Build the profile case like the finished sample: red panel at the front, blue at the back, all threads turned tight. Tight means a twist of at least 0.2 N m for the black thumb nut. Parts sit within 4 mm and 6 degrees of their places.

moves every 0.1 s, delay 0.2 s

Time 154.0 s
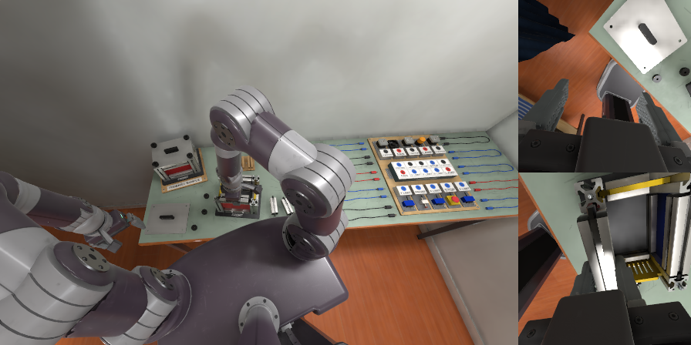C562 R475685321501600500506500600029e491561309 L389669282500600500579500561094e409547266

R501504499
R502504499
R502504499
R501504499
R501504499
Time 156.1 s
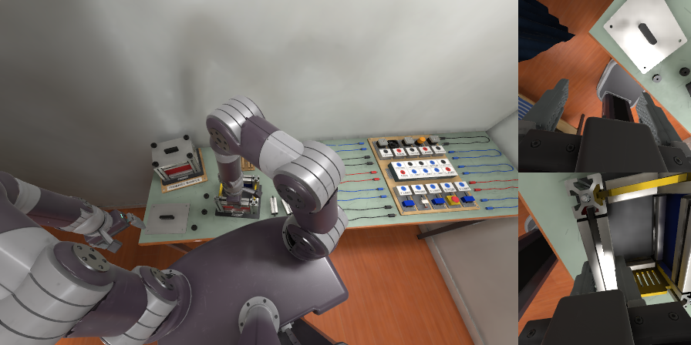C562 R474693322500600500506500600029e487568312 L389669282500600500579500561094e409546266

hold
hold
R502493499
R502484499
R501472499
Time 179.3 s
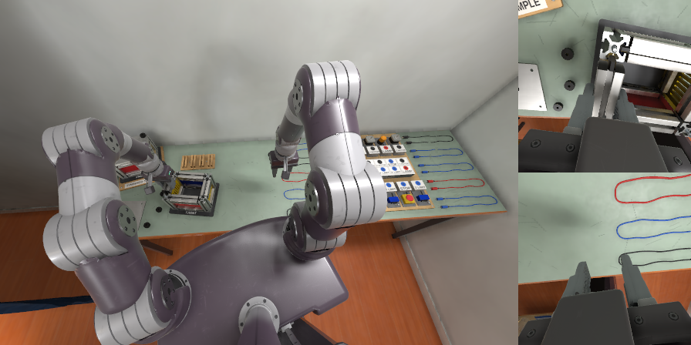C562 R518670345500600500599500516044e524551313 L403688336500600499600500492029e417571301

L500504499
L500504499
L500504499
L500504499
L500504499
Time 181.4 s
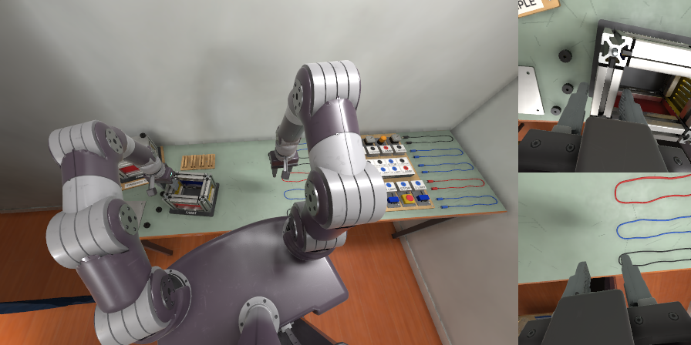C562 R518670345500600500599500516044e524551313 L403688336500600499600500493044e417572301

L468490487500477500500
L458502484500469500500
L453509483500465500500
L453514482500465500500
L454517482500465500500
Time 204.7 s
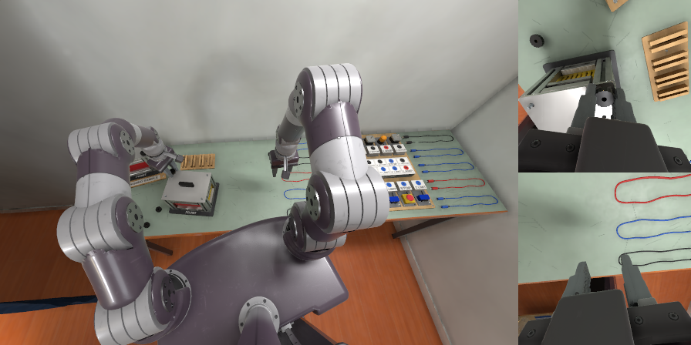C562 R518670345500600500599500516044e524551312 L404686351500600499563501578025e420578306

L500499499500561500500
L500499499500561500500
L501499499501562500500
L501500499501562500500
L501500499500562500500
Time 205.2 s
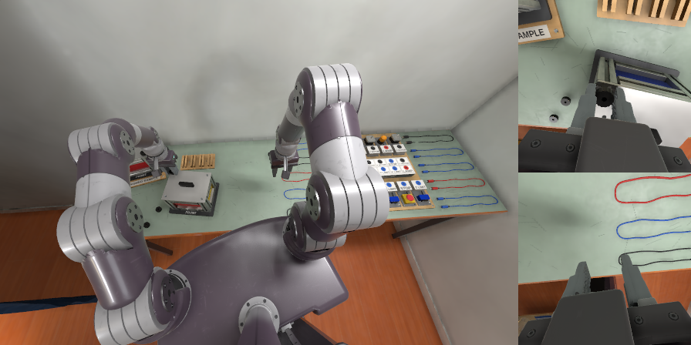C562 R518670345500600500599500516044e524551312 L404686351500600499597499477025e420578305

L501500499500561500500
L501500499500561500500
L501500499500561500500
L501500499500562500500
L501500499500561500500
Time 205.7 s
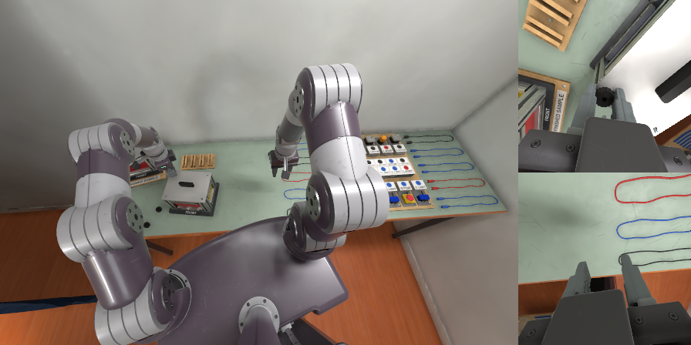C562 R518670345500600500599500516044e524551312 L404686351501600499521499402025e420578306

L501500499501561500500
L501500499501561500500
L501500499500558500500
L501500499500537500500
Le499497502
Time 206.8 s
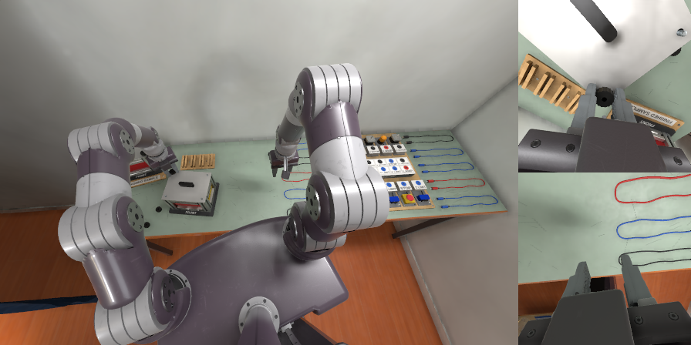C562 R518670345500600500599500516044e524551312 L404686352500600499415500447025e420578306

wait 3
L501499499500474500510
L501499499500449500500
L501499499500439500500
L500499499500439500500
L500499499500439500500
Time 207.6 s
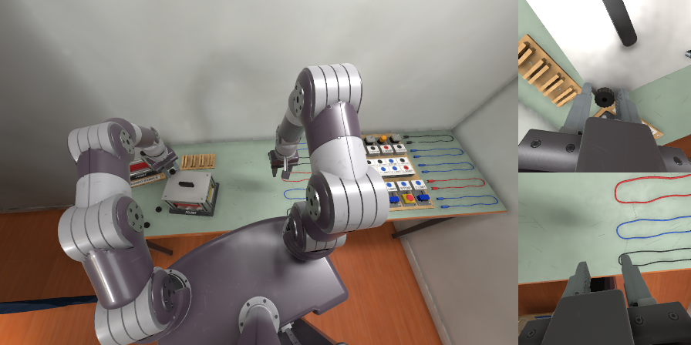C562 R518670345500600500599500516044e524551312 L404686351500600499448499415035e420578306

L500499499500439500500
L500500499500439500500
L500500499500439500500
L500499498500438500500
L500499498500439500500
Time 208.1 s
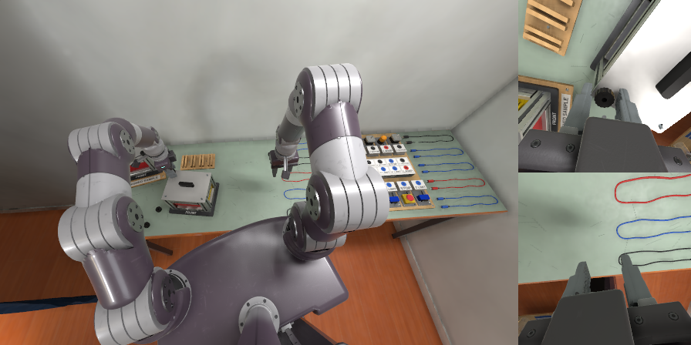C562 R518670345500600500599500516044e524551312 L404686352500600499544499410035e420578306

L500499499500438500500
L500499499500438499500
L500499499501439500500
L500499499501439500500
L501499499500439500500
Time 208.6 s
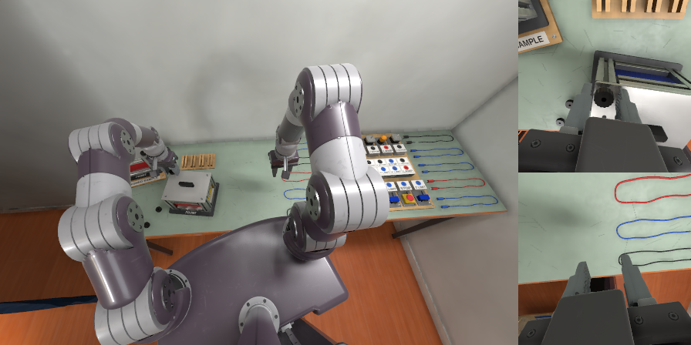C562 R518670345500600500599500516044e524551312 L404686351500600499599500512035e420578306

L500499499500438499500
L500499499500438499500
L500499499500439500500
L500499499500439500500
L500500499500439500500
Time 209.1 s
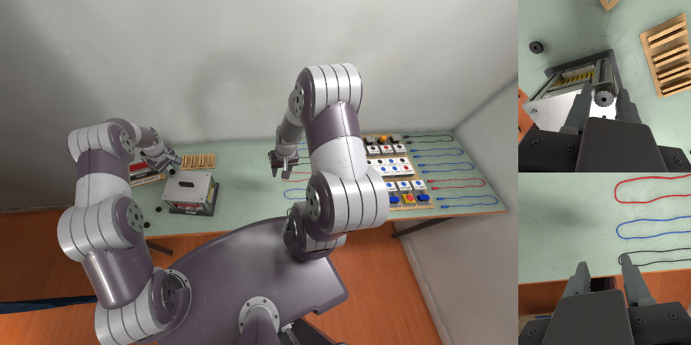C562 R518670345500600500599500516044e524551312 L404686351501600499543500590035e420578306

L500499499500438500500
L501499499500439500500
L500499499501439500500
L500499499501439500500
L500499499500439500500
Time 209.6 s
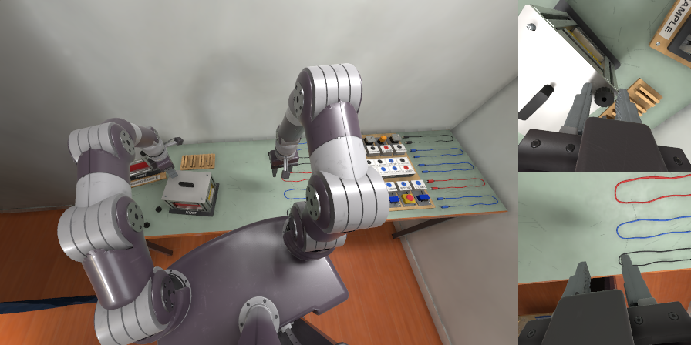C562 R518670345500600500599500516044e524551312 L404686351501600499429501570035e420578306

L500499499500447500480
L500499499500488500500
L501499499500533500500
L501499499500557500500
L501499499500561500500
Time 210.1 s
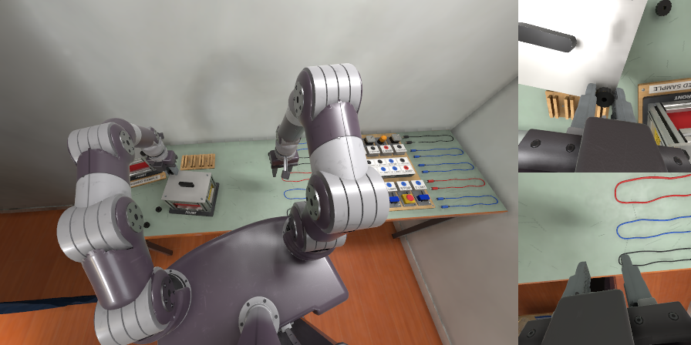C562 R518670345500600500599500516044e524551312 L404686351500600499400500506024e420578306

L500499499500561500500
L500499499500561500500
L500499499500561500500
L500499499500561500500
L500499499500561500500
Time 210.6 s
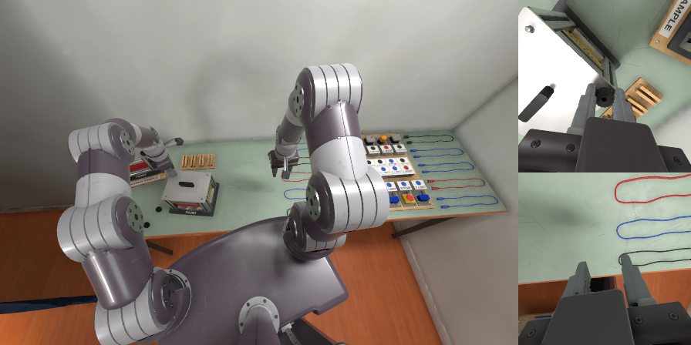C562 R518670345500600500599500516044e524551312 L404686351501600499469501595024e420578306

L501499499501562500500
L501499499501561500500
L501499499500561500500
L501499499500562500500
L501499499500562500500
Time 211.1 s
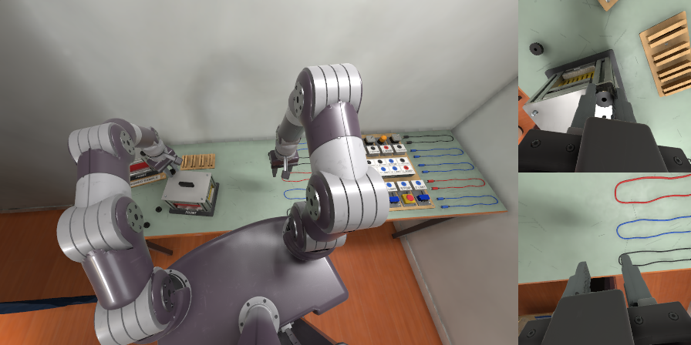C562 R518670345500600500599500516044e524551312 L404686351500600499563500578024e420578305

L500499499500561500500
L500499499500561500500
L501499499501562500500
L501499499501561500500
L501500499500561500500
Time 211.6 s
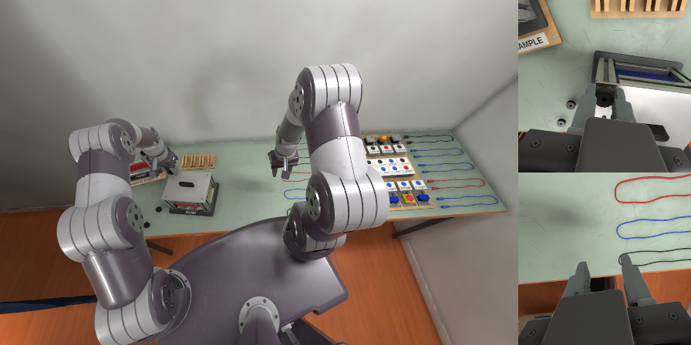C562 R518670345500600500599500516044e524551312 L404686351500600499594499466024e420578305

L501500499500562500500
L501500499500562500500
L501500499500561500500
L501500499500561500500
L501500499501562500500
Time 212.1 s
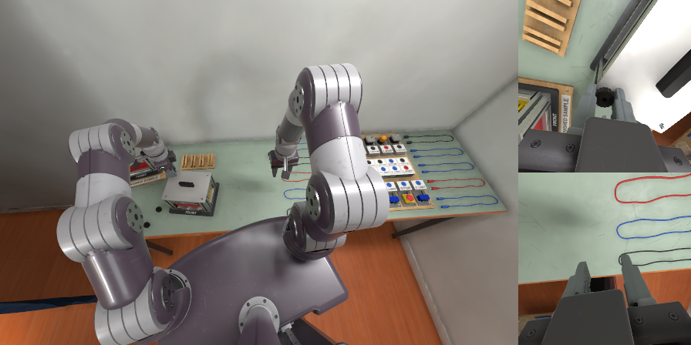C562 R518670345500600500599500516044e524551312 L404686351501600499511499401024e420579306

L501500499501561500500
L501500499501553500510
L501500499501512500500
L500499499501467500500
L500498499500443500500
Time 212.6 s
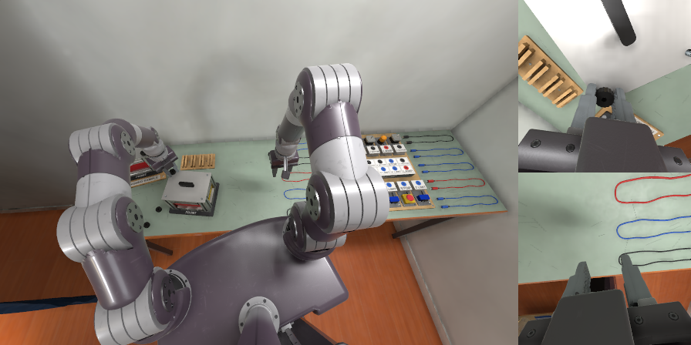C562 R518670345500600500599500516044e524551312 L404686351501600499424500435034e420579306

L500499499500439500500
L500499500500438500500
L500499499500438500500
L500499499500439500500
L500499499500439500500
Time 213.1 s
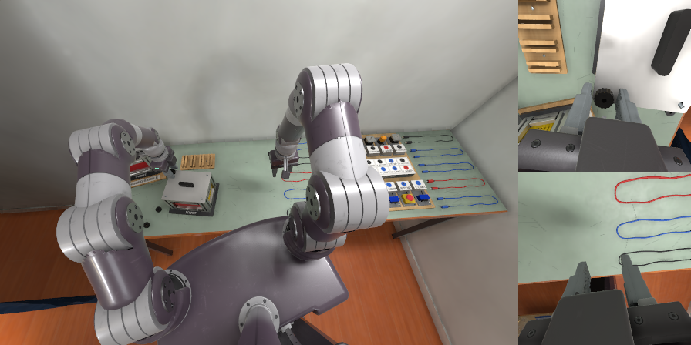C562 R518670345500600500599500516044e524551312 L404686351500600499513499401034e420579305

L500499499500439500500
L500499499500439500500
L500499499500438500500
L500499499500439500500
L500499499500439500500
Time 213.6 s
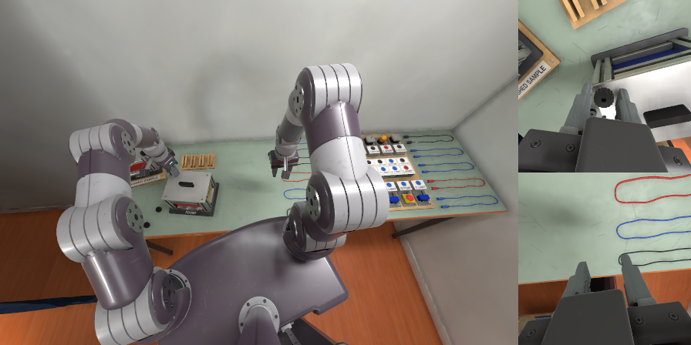C562 R518670345500600500599500516044e524551312 L404686351500600499591500458034e420579305

L500499499501438500500
L500499499501438500500
L500499499500438499500
L500499499500439499500
L500499499500439500500
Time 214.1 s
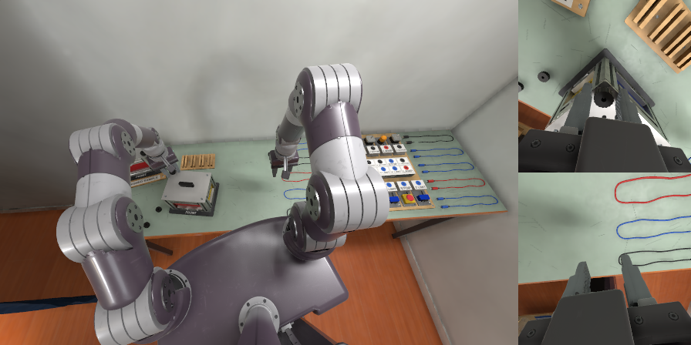C562 R518670345500600500599500516044e524551312 L404686351500600499570501571034e420579305

L501499498500439500500
L501499499501438500500
L500499499501438500500
L500499499500439500500
L500499499500439500500
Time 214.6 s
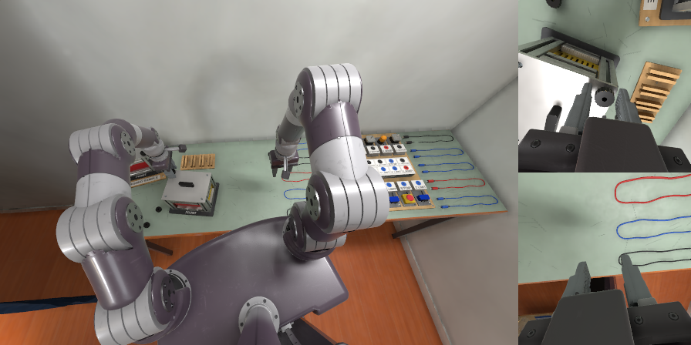C562 R518670345500600500599500516044e524551312 L404686351500600500466501594034e420579305

L500500499500438500500
L500499499500439500500
L500499499500443500500
L500499499501464500500
L500499499500486500500
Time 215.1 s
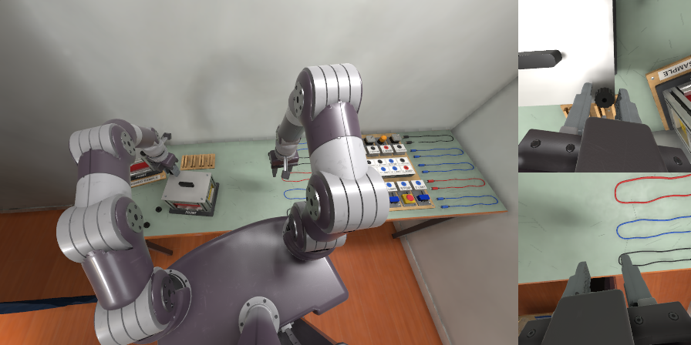C562 R518670345500600500599500516044e524551312 L404686351500600499401500512034e420579305

L500499499500498500500
hold
hold
L500499499500525500481
L500498499500550500500
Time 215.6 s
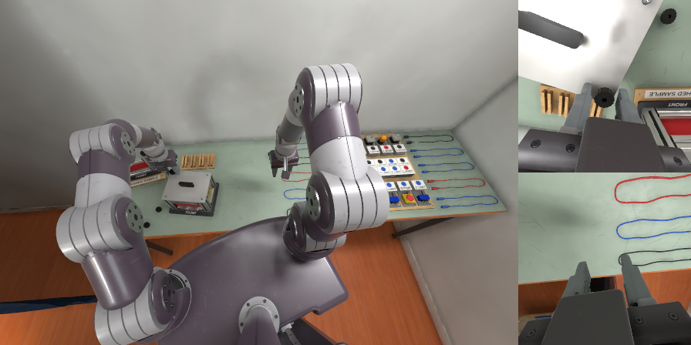C562 R518670345500600500599500516044e524551312 L404686351500600499401500489034e420579305

L501498499500561500500
L501498499500562500500
L500498499500562500500
L500498499500562500500
L500499499500562500500
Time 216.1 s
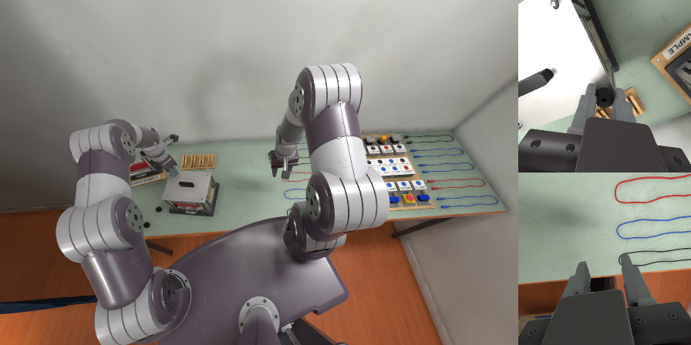C562 R518670344500600500599500516044e524551312 L404686351500600499439501579024e420579305

L500499499500561500500
L500499499500561500500
L500499499500561500500
L500499499500562500500
L500499499500562500500
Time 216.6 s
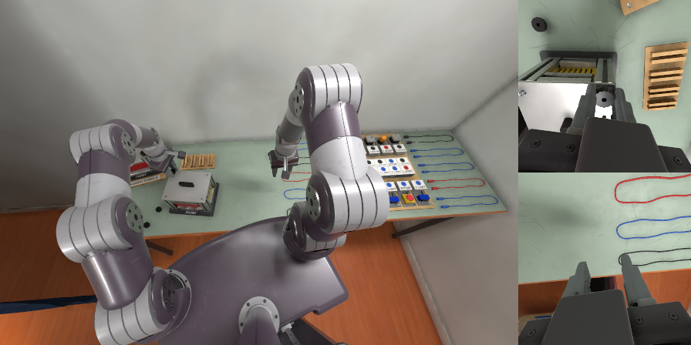C562 R518670345500600500599500516044e524551312 L404686351500600499545501589024e420579305

L500499499500562500500
L500499499500561500500
L501499499500561500500
L501499499500562500500
L501499499500561500500
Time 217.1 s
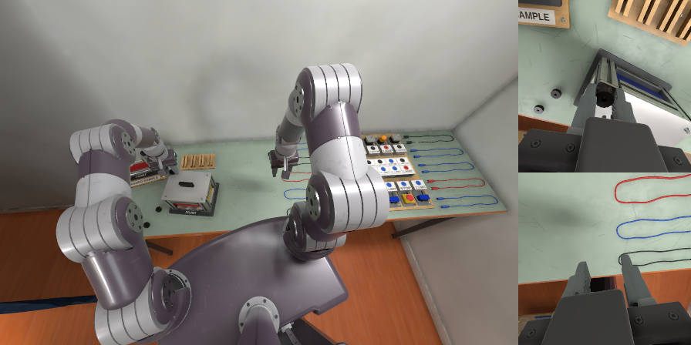C562 R518670345500600500599500516044e524551312 L404687351500600499600500510024e420579305

L501499499500561500500
L501499499500561500500
L501499499500562500500
L501499499500562500500
L501499499500562500500
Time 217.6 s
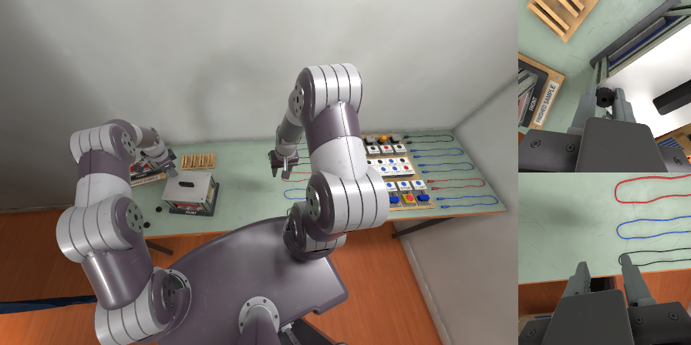C562 R518670345500600500599500516044e524551312 L404687351500600499543499410024e420579305

L501499499500561500500
L501499499500561500500
L501499499500562500500
L501499499500553500510
L501499499500512500500
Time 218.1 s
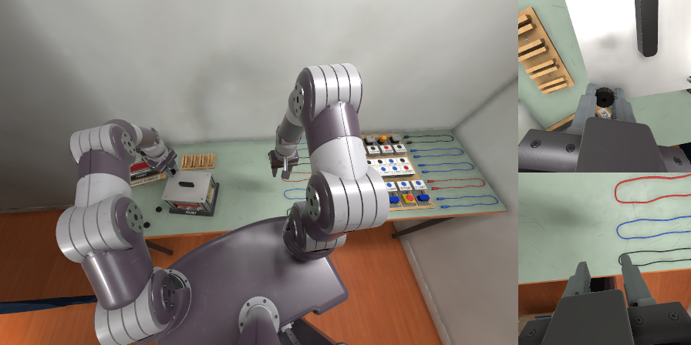C562 R518670345500600500599500516044e524551312 L404687351500600499446499416024e420579305

L501499499500467500500
L500499499500444500500
L499499499500439500500
L499499499500438500500
L500499499500438500500
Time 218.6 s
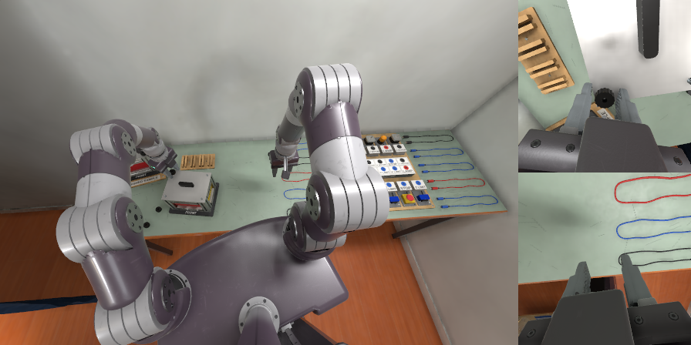C562 R518670345500600500599500516044e524551312 L404687351500600499478499402034e420579305

L501499499500439500500
L501499499500439500500
L500499499500438500500
L500499499500438500500
L500499499500438500500
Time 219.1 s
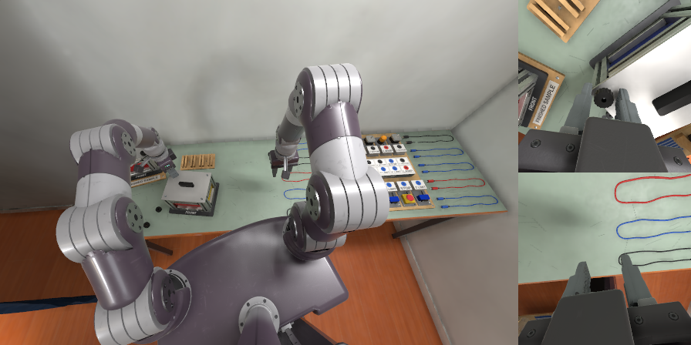C562 R518670345500600500599500516044e524551312 L404686351500600499578499438034e420579305

L500499499500439500500
L500499499500439500500
L500499498501439500500
L500499498501438500500
L500499499500439500500
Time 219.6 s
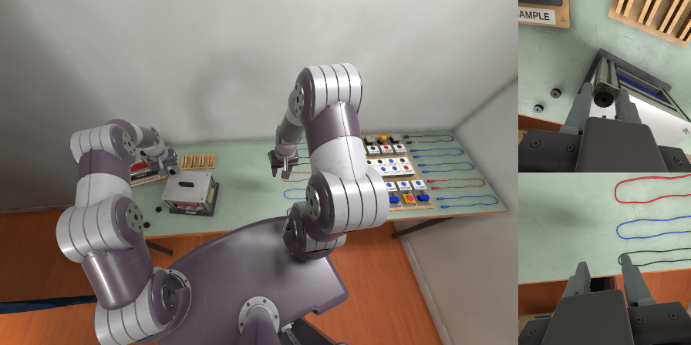C562 R518670345500600500599500516044e524551312 L404686351500600499590500543034e420579305

L500499499500439499500
L500499499500439499500
L500499499500439500500
L500499499500438500500
L501499499501439500500
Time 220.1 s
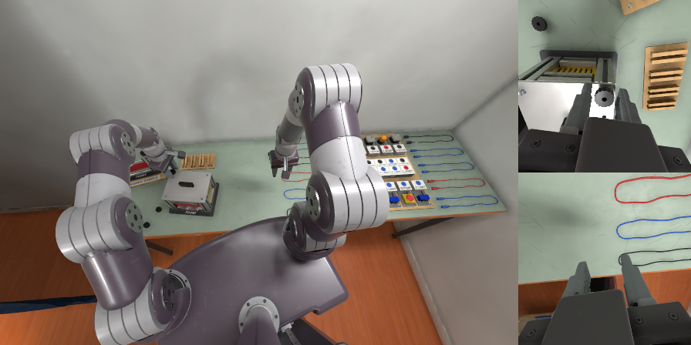C562 R518670345500600500599500516044e524551312 L404686351500600499500501600034e420579305

L500499499500439500500
L500499499500439500500
L500500499500439500500
L500500499500438500500
L500499499500446500481
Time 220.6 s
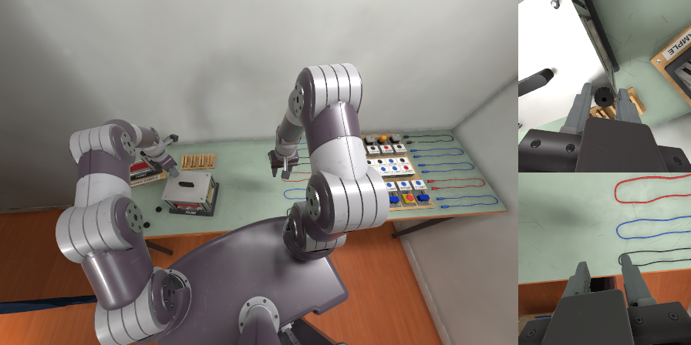C562 R518670345500600500599500516044e524551312 L404686351500600499416501554034e420579305

L500499499500485500500
L501499499501528500500
L501499499501551500500
Re500500500 L500499499500555501500e500498503
L500499499500556501500
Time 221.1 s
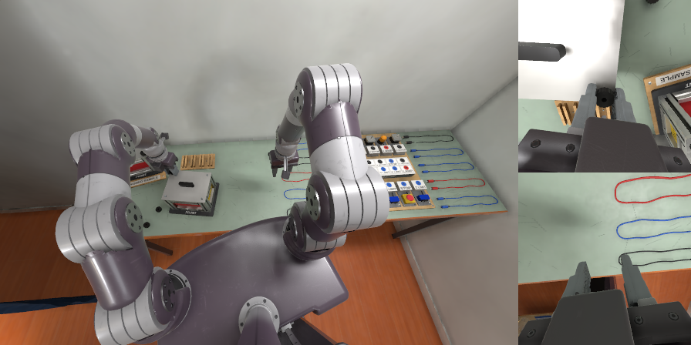C562 R518670345500600500599500516044e524551312 L404687351501600500408501539024e420579305

L500499499500555500500
L501499499500555500500
L501499499500555500500
L501499499500555500500
L500499499500555500500
